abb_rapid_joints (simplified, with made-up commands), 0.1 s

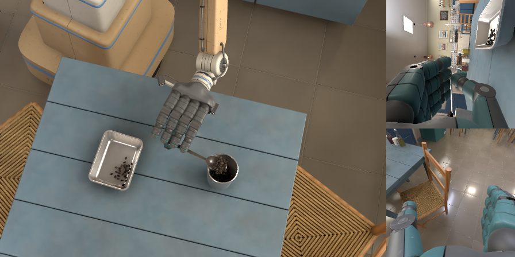R joints 14 28 93 57 -60 56, 636 -260 969, 65 47 -60, 59 -80 1, 156, tips 0 -96 181, 43 93 184, 14 93 184, -14 93 184, -43 93 184. L joints -6 32 49 8 51 29, 477 572 860, 99 3 10, 10 -5 -99, 0, tips 0 14 179, 43 -9 183, 14 -9 183, -14 -9 183, -43 -9 183. Torso joints 618. Camera 974 802 2499, -32 -11 -94, -46 89 5
T_ROB_R: MoveAbsJ [14.1,28.2,93.4,56.7,-60.1,55.5], v10, fine, tool0;
T_ROB_R: g_MoveTo 156.4;
T_ROB_R: Set_thumb [0.0,-95.8,180.6];
T_ROB_R: Set_index [42.7,92.9,183.7];
T_ROB_R: Set_middle [14.2,92.9,183.7];
T_ROB_R: Set_ring [-14.2,92.9,183.7];
T_ROB_R: Set_little [-42.7,92.9,183.7];
T_ROB_L: MoveAbsJ [-6.5,32.1,49.4,8.1,51.4,29.4], v10, fine, tool0;
T_ROB_L: g_MoveTo 0.0;
T_ROB_L: Set_thumb [0.0,13.5,179.2];
T_ROB_L: Set_index [42.7,-8.8,182.9];
T_ROB_L: Set_middle [14.2,-8.8,182.9];
T_ROB_L: Set_ring [-14.2,-8.8,182.9];
T_ROB_L: Set_little [-42.7,-8.7,182.8];
Set_torso [617.7];

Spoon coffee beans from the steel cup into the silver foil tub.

T_ROB_L: MoveAbsJ [-7.2,32.7,51.0,8.2,50.3,28.4], v80, fine, tool0;
T_ROB_L: Set_thumb [0.0,-2.5,173.2];
T_ROB_L: Set_index [42.7,-1.0,179.2];
T_ROB_L: Set_middle [14.2,3.2,176.9];
T_ROB_L: Set_ring [-14.2,3.2,176.9];
T_ROB_L: Set_little [-42.7,2.0,177.9];
